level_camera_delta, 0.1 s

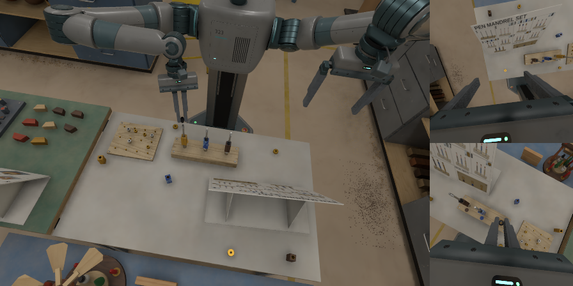R -76 691 526, 8 92 -38, -98 0 -20, 14. L 360 469 424, 0 100 0, -99 0 15, 128. Base. Camera 1756, 6 85 52, 100 -7 0

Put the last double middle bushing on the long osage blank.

R501505494500500500486 L500500500 B500500500
